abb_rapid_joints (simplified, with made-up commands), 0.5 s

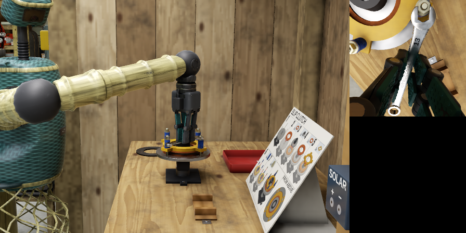R joints 109 54 85 102 -77 -98 -6, 728 -290 176, 0 0 -100, 82 -57 0, 13. Torso joints 498. Base. Camera 879 -1689 512, -13 97 -19, 99 13 1
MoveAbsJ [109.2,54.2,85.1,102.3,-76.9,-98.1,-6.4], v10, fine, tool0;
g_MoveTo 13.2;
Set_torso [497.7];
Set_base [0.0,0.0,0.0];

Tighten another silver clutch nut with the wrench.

MoveAbsJ [109.9,54.8,85.1,102.3,-76.6,-98.7,-7.1], v30, fine, tool0;
g_MoveTo 0.0;
Set_base [-0.1,0.0,-0.1];
